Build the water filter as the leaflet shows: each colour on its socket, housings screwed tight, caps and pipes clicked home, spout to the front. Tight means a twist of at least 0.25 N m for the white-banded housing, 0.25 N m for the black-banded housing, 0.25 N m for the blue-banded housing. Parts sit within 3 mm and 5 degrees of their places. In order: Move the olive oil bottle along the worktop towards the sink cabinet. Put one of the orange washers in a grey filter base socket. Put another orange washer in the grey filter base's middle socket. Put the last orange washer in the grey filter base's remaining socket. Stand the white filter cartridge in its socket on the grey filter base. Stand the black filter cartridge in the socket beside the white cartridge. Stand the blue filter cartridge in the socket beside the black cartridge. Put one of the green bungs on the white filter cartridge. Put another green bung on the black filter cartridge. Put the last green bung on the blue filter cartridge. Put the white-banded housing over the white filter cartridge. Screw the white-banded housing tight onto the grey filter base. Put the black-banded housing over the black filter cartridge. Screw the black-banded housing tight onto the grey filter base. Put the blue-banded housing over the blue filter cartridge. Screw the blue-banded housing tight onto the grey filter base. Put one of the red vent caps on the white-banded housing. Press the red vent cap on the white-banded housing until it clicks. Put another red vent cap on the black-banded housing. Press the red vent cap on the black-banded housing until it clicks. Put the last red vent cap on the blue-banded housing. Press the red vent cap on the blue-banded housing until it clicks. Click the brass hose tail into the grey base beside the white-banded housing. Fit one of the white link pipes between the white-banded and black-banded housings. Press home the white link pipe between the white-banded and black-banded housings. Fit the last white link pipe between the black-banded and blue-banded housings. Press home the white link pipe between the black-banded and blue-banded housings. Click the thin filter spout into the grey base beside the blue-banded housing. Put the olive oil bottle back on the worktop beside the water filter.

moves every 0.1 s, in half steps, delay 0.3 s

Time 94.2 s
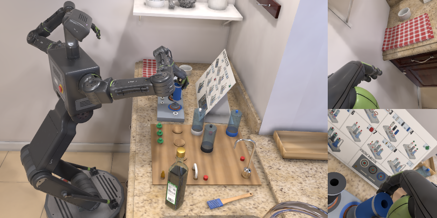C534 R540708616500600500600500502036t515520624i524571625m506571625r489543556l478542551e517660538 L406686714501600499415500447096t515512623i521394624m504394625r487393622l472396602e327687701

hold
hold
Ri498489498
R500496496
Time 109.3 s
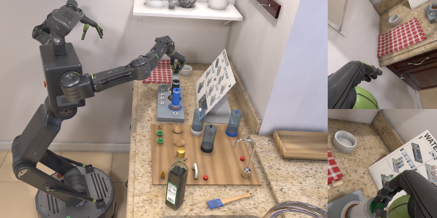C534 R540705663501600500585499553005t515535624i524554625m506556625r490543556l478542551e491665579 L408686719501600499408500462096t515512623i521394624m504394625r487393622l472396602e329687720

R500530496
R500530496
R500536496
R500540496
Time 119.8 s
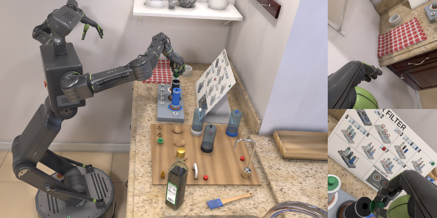C534 R539699639500600500600500502005t515536624i524556625m506557625r490542556l478542551e493657564 L409686719501600499408500462096t515512623i521394624m504394625r487393622l472396602e329687720

hold
hold
R498500498498498498500
R500504498496498496500
R500508496496500498500
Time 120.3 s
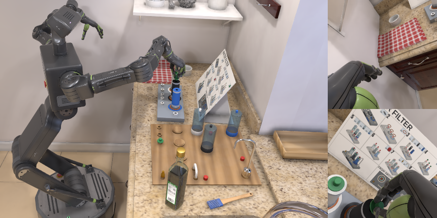C534 R540701640501600501600499502005t515536624i524556625m506557625r490542556l478542551e493659564 L409686719501600499408500462096t515512623i521394624m504394625r487393622l472396602e329687720

R498510496
R498508496
R500508496
R500508496
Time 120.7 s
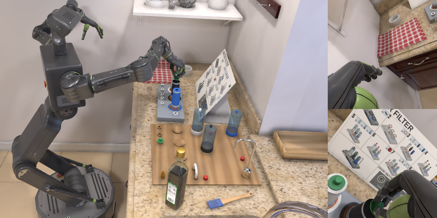C534 R540703640502600498600498503005t515536624i524556625m506557625r490542556l478542551e493659565 L409686719501600499408500462096t515512623i521394624m504394625r487393622l472396602e329687720

R500512496498500500500
R500514496
R500516498
R500520496
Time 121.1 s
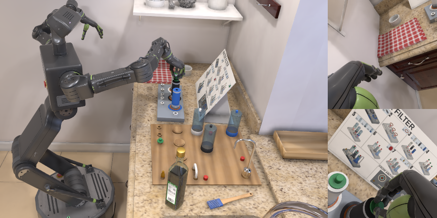C534 R540704640502600498600498503005t515536624i524555625m506557625r490542556l478542551e493660565 L408686719501600499408500462096t515512623i521394624m504394625r487393622l472396602e329687720

R500524496
R502524496t500514496r500501500
R502528496
R502532496
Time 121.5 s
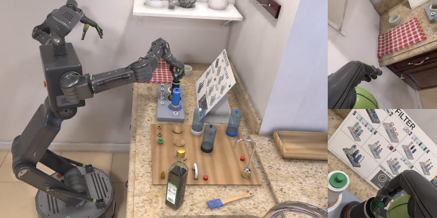C534 R540705640503600498600497503005t515536624i523555625m506557625r490542556l478542551e493661565 L408686719501600499408500462096t515512623i521394624m504394625r487393622l472396602e329687720

R502534496
R502536494t502514495
R502538494
R502542496
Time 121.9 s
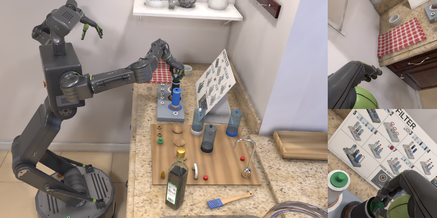C534 R540706640504600498600496503005t515536624i523555625m506557624r490543556l478542551e494661565 L408686719501600499408500462096t515512623i521394624m504394625r487393622l472396602e329687720

R502546496
R502550496
R506502500500500500500
hold
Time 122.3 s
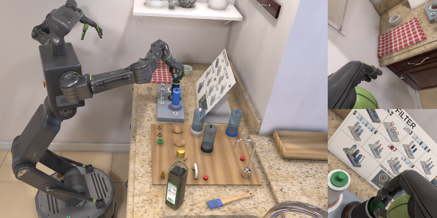C534 R540707640504600499600496503005t515536624i523555625m506557624r490543556l478542551e494662565 L408686719501600499408501462096t515512623i521394624m504394625r487393622l472396602e329687720

R506504502500500500500
hold
hold
hold
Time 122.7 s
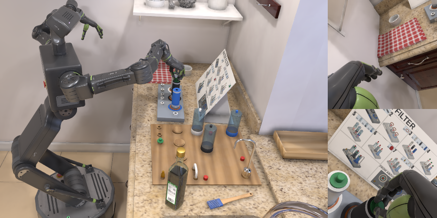C534 R540706640504600499600496503005t515536624i524555625m506557625r490543556l478542551e494662565 L409686719500600499408500462096t515512623i521394624m504394625r487393622l472396602e329687720

R502498498
hold
R500500498
hold
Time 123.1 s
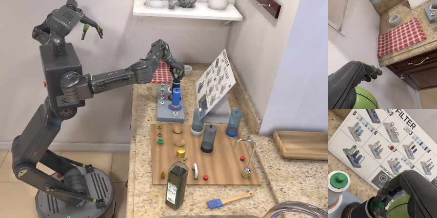C534 R540706640504600499600496503005t515536624i524555625m506557625r490543556l478542551e494662565 L408686719501600499408500462096t515512623i521394624m504394625r487393622l472396602e329687720

hold
hold
R500498498
hold
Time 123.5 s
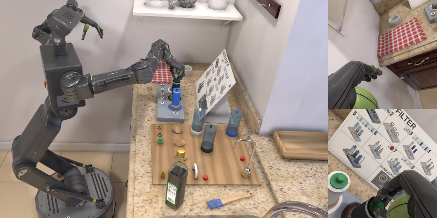C534 R540706640504600499600496503005t515536624i524555625m506557625r490543556l478542551e494662565 L409686719501600499408500462096t515512623i521394624m504394625r487393622l472396602e329687720

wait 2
Rt501511496i499494498m500495498
R500500496t500504499i500498499m500498499
R500504496t500499500i500501500m500501500
Rt500497500i500503500m500503500
Rt500495500i500505500m500505500
Rt500485500i501517500m500516500r500498503l500499501
Rt500487500i501520500m500517500r500498506l501498505
Rt500492500i500519500m500516500r500498506l500498504
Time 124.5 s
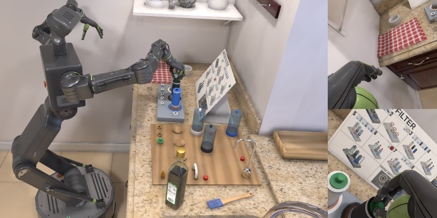C534 R540707640504600499600496503010t515534624i524557625m506559625r490543556l478542551e494662565 L408686719501600499408500462096t515512623i521394624m504394625r487393622l472396602e329687720

Ri499505500m501504500r500500503l501499506
Ri499497500m501497500r500500502
Rm500495501r500500502l501499504
Rr500500502l500500502
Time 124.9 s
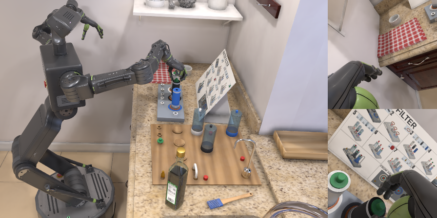C534 R541707640504600499600496503041t515521624i524577625m506577625r490540562l478540555e494662565 L409686719500600499408500462096t515512623i521394624m504394625r487393622l472396602e329687720

Rr500500502l500500501
Rr500500502
R500496498
R500482498
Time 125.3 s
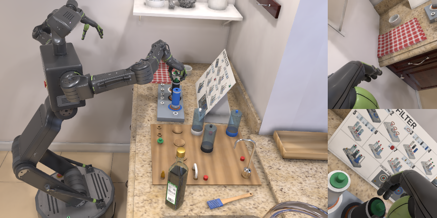C534 R540707640504600499600496503037t515521624i523573625m506573625r490540565l479539559e494662565 L409686719501600499408500462096t515512623i521394624m504394625r487393622l472396602e329687720

R498464496
R495462484500504500500
R492474466500508500500
R488486441502514500500
R484494415502518502500
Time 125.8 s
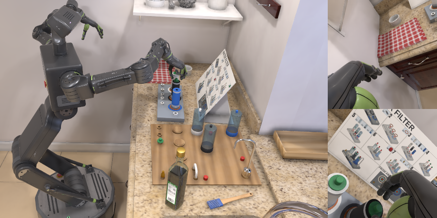C534 R540702640504600499600496503037t515521624i523573625m506573625r490540566l479539559e493660564 L409686719501600499408500462096t515512623i521394624m504394625r487393622l472396602e329687720

R479504397500520502500e498494420
R476512389500524502500e494498416
R474516386500526502500e490504412
R474522388500524502500e486512413
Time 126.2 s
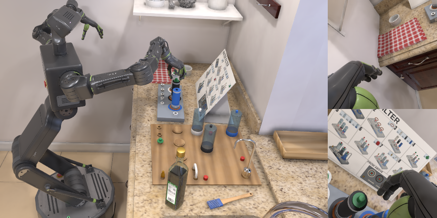C534 R538700626504600499600496492037t515521624i523573625m506573625r490540566l479539559e493658550 L409686719501600499408500462096t515512623i521394624m504394625r487393622l472396602e329687720

R474524390500524502500e482516413
R474528388500524502500e476520413
R476530385500524502500e470522414
R476532387500524502500e466526418
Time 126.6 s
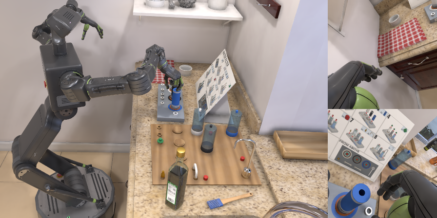C534 R532705602503600500596497473037t515521624i523573625m506573626r490540566l479539559e490661531 L409686719501600499408500462096t515512623i521394624m504394625r487393622l472396602e329687720

R476534389500526502500e462528420
R477538393500524502500e457528425
R477540393500524502500
R475544397500524502500
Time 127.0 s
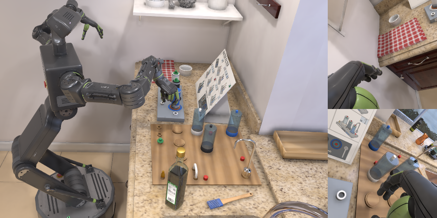C534 R528711580502600500591498458037t515521624i523573625m506573625r490540566l479539559e485665516 L409686719501600499408500462096t515512623i521394624m504394625r487393622l472396602e329687720

R477548405500524502500
R482550415500522502500
R488546439500516500500
R492538464500512500500
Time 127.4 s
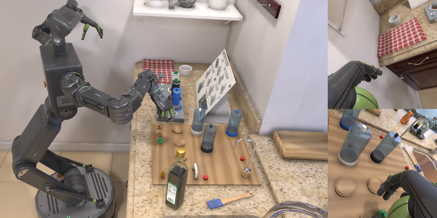C534 R522721554501600501580500440037t515521624i523573625m506573625r490540566l479539559e471674497 L408686719501600499408500462096t515512623i521394624m504394625r487393622l472396602e329687720

R495522484
hold
R500500502
hold
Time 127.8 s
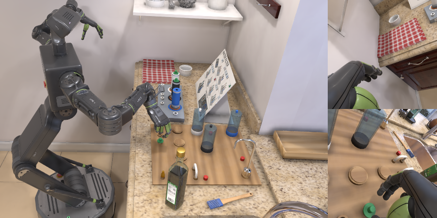C534 R519731543501600501572500431037t515521624i523573625m506573626r490540566l479539559e466678491 L408686719501600499408500462096t515512623i521394624m504394625r487393622l472396602e329687720

hold
hold
R502500500
R502500502
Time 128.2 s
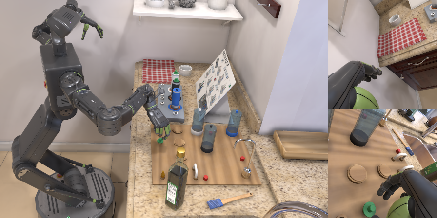C534 R519731543501600501572500431037t515521624i523573625m506573626r490540566l479539559e466678492 L408686719501600499408500462096t515512623i521394624m504394625r487393622l472396602e329687720

hold
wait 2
R500514500t500504500i500496500m500495499
R500528500m500495499
R500532500t500504500m500495500
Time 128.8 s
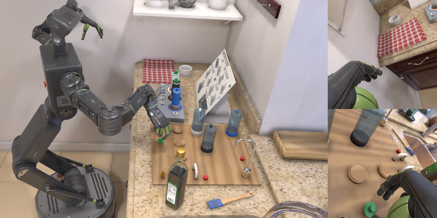C534 R520731543501600501573500431037t515521624i523573625m506573626r490540566l479539559e466678492 L408686719501600499408500462096t515512623i521394624m504394625r487393622l472396602e329687720

R500526500t500504500i500497500m500496500
R500514500i500497500m500496500
R500504498t500504500i500497500m500495500
Rt500504500i500497500
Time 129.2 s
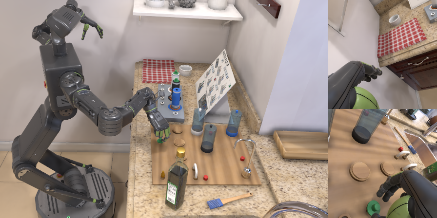C534 R520737543500600501573500431028t515525624i523569625m506567625r490540566l479539559e467679492 L408686719501600499408500462096t515512623i521394624m504394625r487393622l472396602e329687720

Rt500504500i500497500m500496500
Rt500504500i500497500m500495500
Rt500504500i500497500
Rt500504500i500497500m500495500
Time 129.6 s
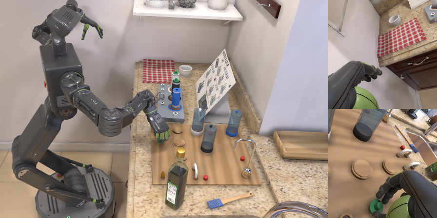C534 R520738543501600501573500431019t515530624i523565625m506562625r490540566l479539559e467679492 L408686719501600499408500462096t515512623i521394624m504394625r487393622l472396602e329687720

Rt500504500i500497500m500495500
Rt499500500i500501500m501500500
Rt500504499i500500499m500499499
Rt500508497i500499499m500498498r500500497l500500497
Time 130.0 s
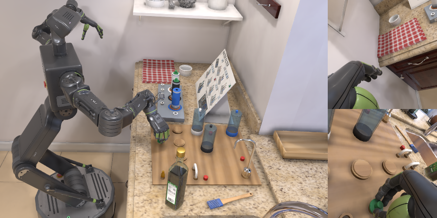C534 R520738543501600501573500431010t515534624i523561625m506557625r490540566l479539559e467679492 L408686719501600499408500462096t515512623i521394624m504394625r487393622l472396602e329687720

Ri500498500m499497498l501500497
Ri500498500m500496498r500500497
Rt501509498i499497500r500500497l501501498
Rm500496499l501500498
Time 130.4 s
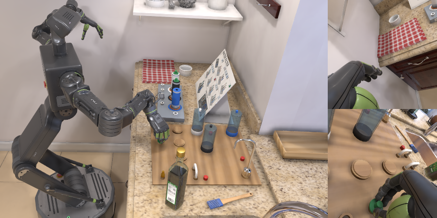C534 R520738543500600501573500431009t515535624i523561624m506556625r490540564l478539558e467679492 L408686719501600499408500462096t515512623i521394624m504394625r487393622l472396602e329687720

Rr500500497l500500498
Rt501510497i500497499r500500497l500500498
Rt501509497l500500498
Rr500501498l500501498
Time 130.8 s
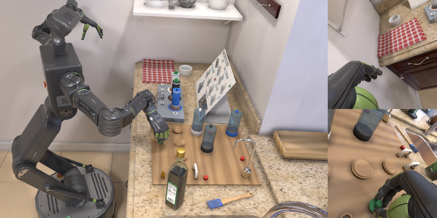C534 R519738543501600501573500431007t515536624i523560625m506555624r490540561l479540555e467679492 L408686719501600499408500462096t515512623i521394624m504394625r487393622l472396602e329687720

R500496500r500501498l500501498
R500476500
R502454502500498500500t501509497i499496499m500496499r500501499l500501499
R505436516500492500500
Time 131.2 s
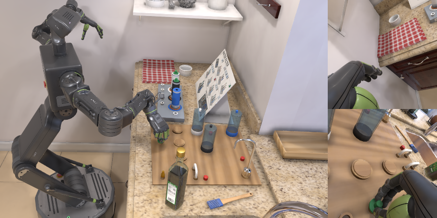C534 R519738543500600501572500431007t515536624i524560625m506555625r490541558l479540553e467679492 L408686719501600499408500462096t515512623i521394624m504394625r487393622l472396602e329687720

R508426534500484500500e513472513
R516422557500478500500i499495499r499501499
R523422579500476500500
R528430592500476500500
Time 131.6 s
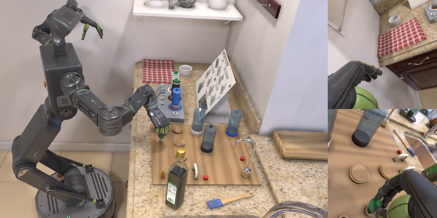C534 R520730544501600501574500433005t515537624i524560625m506554625r490541557l478541551e467678492 L409686719501600499408500462096t515512623i521394624m504394625r487393622l472396602e329687720

R529438600500474500500
R529446604500474500500
R531452606502476500500
R532460608502476500500e540466581
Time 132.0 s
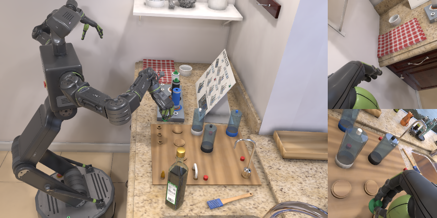C534 R525712563501600501586500449005t515537624i523560625m506554625r490542556l478542551e478667505 L408686719501600499408500462096t515512623i521394624m504394625r487393622l472396602e329687720

R530468608500474500500e534468584
R532472610500474498500t500510497i499494498m500496498r500501500e530476586
R530480608502476498500t500512496i499493497m500495497e526486586
R527490594502478498500e519492575
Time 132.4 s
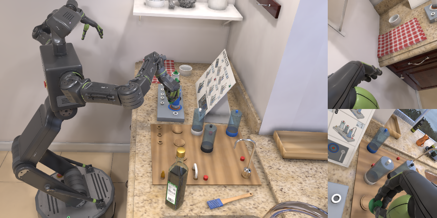C534 R532702587500600501594501467005t515537624i523560625m506553625r490542556l478542551e487660524 L409686719501600499408500462096t515512623i521394624m504394625r487393622l472396602e329687720

R521500577502482500500t501513496i499493498m499495497
R515512549502486500500m499496498
R508520526502490498500
R503514508t501508497i498491497m500499500
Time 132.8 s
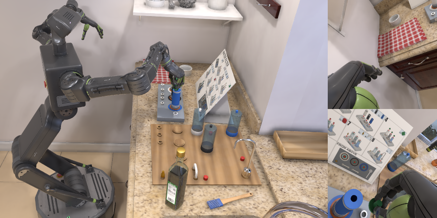C534 R538698610500600501599500484004t515538624i524560625m506552624r490543556l478542551e492658541 L409686719501600499408500462096t515512623i521394624m504394625r487393622l472396602e329687720

Rt501506498i498491497m500501501
R498498496500500500500
hold
hold
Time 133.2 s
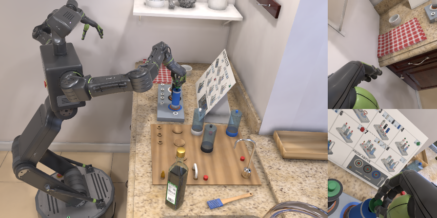C534 R540702616500600501599500490002t515539624i524561625m506550623r490543556l478542551e493660544 L409686719501600499408500462096t515512623i521394624m504394625r487393622l472396602e329687720

R500500496502500500500
R498502494
R495502492502500500500
R495502492502500500500
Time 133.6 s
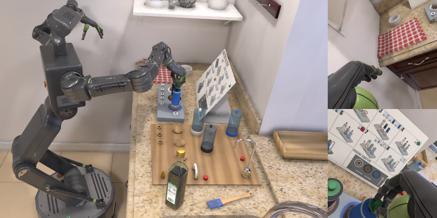C534 R540702616500600501599500490002t515539624i524561625m506550623r490543556l478542551e493660543 L409686719501600499408500462096t515512623i521394624m504394625r487393622l472396602e329687720

R498506496
R498508498
R498508498
R500510496m501502501
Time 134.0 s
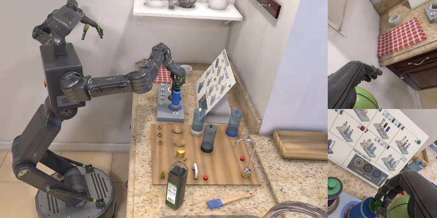C534 R539703615500600502599500490002t515539624i524561625m505550623r490543556l478542551e493660542 L409686719501600499408500462096t515512623i521394624m504394625r487393622l472396602e329687720

R500512496t502508497i498491497
R500516496500500502500t502510497i498490497m500501501
R500520496t502511496i498489496
R500524494m500501501
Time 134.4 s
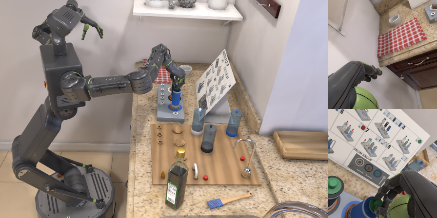C534 R539704615500600503599500490002t515539624i524561625m506550623r490543556l478542551e493661542 L408686719501600499408500462096t515512623i521394624m504394625r487393622l472396602e329687720

R502528494
R504526496
R500520496
R500520496i498491497
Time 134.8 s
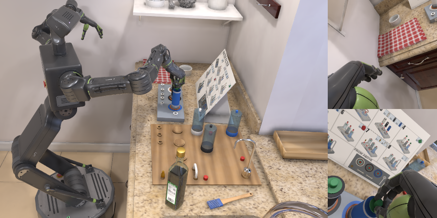C534 R539706615500600503599500490001t515539623i524560625m506550623r490543556l478542551e493662542 L408686719501600499408500462096t515512623i521394624m504394625r487393622l472396602e329687720

R500524496
R500528496
R500532496t502512496i498494498m500498499
R502538496
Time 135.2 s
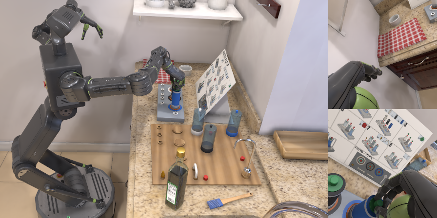C534 R539707615501600504599500490001t515539623i524560625m506550623r490543556l478542551e494663541 L408686719501600499408500462096t515512623i521394624m504394625r487393622l472396602e329687720

R502542496
R502546496
R502550496
R506504500498500502500
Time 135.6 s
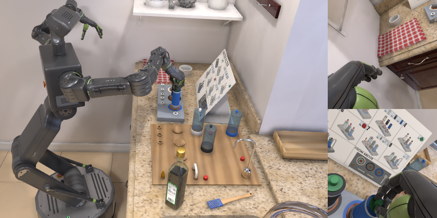C534 R539707615502600504599499490001t514540623i524561625m506550623r490543556l478542551e494663541 L408686719501600499408501462096t515512623i521394624m504394625r487393622l472396602e329687720

R506504498
R504504500498500502500
R498506496
hold
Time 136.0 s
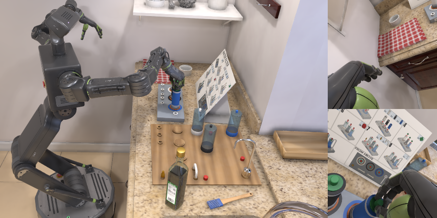C534 R539707615501600504599499490001t515540623i524561625m506550623r490543556l478542551e494663541 L408686719501600499408500462096t515512623i521394624m504394625r487393622l472396602e329687720

hold
hold
R502500498500500500500
hold
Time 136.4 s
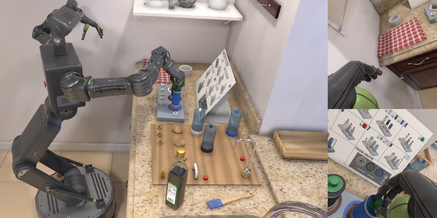C534 R539707615501600504600500490001t515540623i524561625m506550623r490543556l478542551e494663541 L408686719501600499408500462096t515512623i521394624m504394625r487393622l472396602e329687720

hold
hold
hold
R500498496
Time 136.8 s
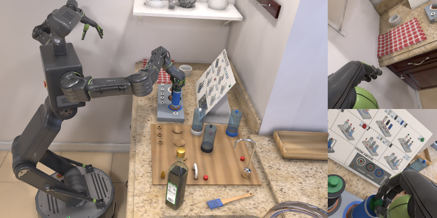C534 R540707616501600504600499490001t515540623i524561625m506550623r490543556l478542551e494663541 L408686719501600499408500462096t515512623i521394624m504394625r487393622l472396602e329687720

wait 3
Rt501508498i499494499m500499500
R498502496t500502500i500498500
R498504494498500502500t500499500i500501500m500501500
Rt500497500i500504500m500504500
Rt500494500i500506500m500508500
R500504498t500488500i500512500m500518501r500498504l500498504
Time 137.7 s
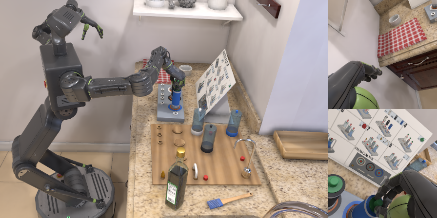C534 R539707615501600503600500490003t514538624i525562625m506550624r490543556l478542551e494663541 L408686719501600499408500462096t515512623i521394624m504394625r487393622l472396602e329687720

Ri499512500m500520501r500499504l500499503
Ri499512500m501516501r500498507l501498506
Ri499503500m501507501
Ri500494500m500498501r500499505l501499504
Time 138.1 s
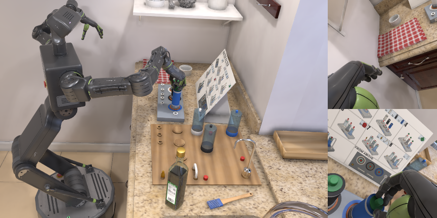C534 R539707615500600503600500490026t514528624i524572625m506566624r490541559l478540554e494663541 L408686719501600499408500462096t515512623i521394624m504394625r487393622l472396602e329687720

Rt501499501i500492501m500495501r500500502
Ri500494500r500500502
Rl500500501
hold
